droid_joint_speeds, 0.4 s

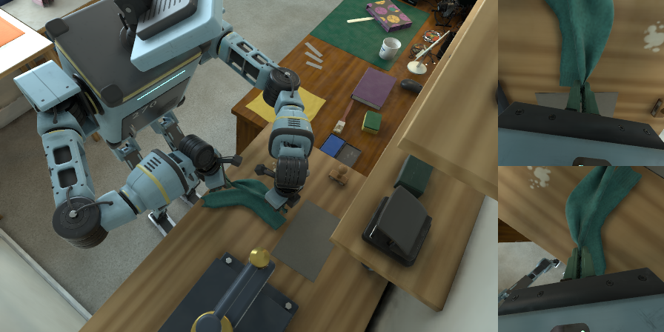R joints 113 29 -90 119 -107 73 -143, 443 -15 928, 21 30 -93, 81 -58 0, 5. L joints 110 7 -78 59 79 -97 -133, 610 47 924, -1 1 -100, 6 100 1, 5. Torso joints 409. Base. Camera 810 -354 1827, -34 41 -85, 72 69 4

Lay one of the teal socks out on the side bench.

[-0.18, 0.16, -0.11, 0.00, -0.19, -0.15, -0.12, 0.59, -0.13, -0.21, -0.05, -0.31, -0.11, 0.16, -0.09, 0.59, 0.000, 0.000, 0.000, 0.000]
